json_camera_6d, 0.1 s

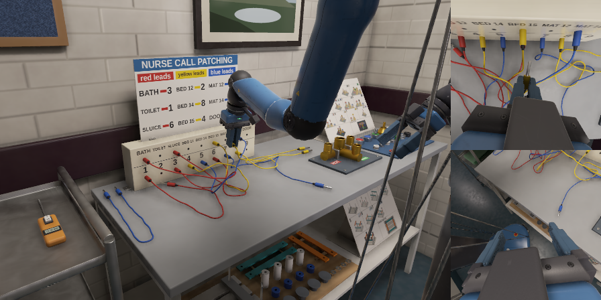R 444 -12 836, -68 67 29, 5 -34 94, 94. L 24 -27 1102, -11 84 53, 88 -17 44, 13. Base. Camera 1269, 0 -94 -35
{"right": {"position": [0.444, -0.012, 0.836], "rotation": [-0.730, -0.654, -0.199, 0.054, -0.345, 0.937], "gripper": 0.094}, "left": {"position": [0.024, -0.027, 1.102], "rotation": [-0.455, -0.518, 0.724, 0.884, -0.165, 0.438], "gripper": 0.013}, "base": [0.000, 0.000, 0.000]}

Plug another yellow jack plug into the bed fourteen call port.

{"right": {"position": [0.444, -0.012, 0.836], "rotation": [-0.730, -0.654, -0.199, 0.054, -0.345, 0.937], "gripper": 0.094}, "left": {"position": [-0.028, -0.025, 1.102], "rotation": [-0.580, -0.493, 0.649, 0.802, -0.207, 0.560], "gripper": 0.000}, "base": [0.000, 0.000, 0.000]}
